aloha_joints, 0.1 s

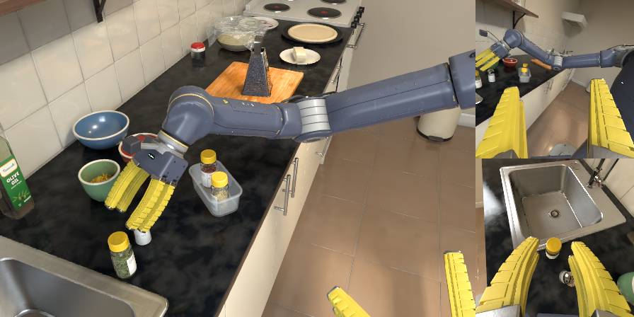R joints 59 21 -40 77 -147 79 -29, 829 -112 144, 57 48 -67, 64 -76 0, 55. L joints 26 49 -13 124 -73 69 -44, 443 163 286, 2 -100 -7, -93 -4 36, 110. Camera 650 438 689, -6 -80 -60, -100 7 0
[0.457, 0.859, -0.228, 2.166, -1.269, 1.206, -0.769, 1.00, 1.029, 0.374, -0.693, 1.347, -2.572, 1.386, -0.510, 0.50]

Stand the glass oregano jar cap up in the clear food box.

[0.456, 0.859, -0.229, 2.165, -1.269, 1.206, -0.769, 1.00, 1.029, 0.365, -0.694, 1.332, -2.572, 1.376, -0.513, 0.50]
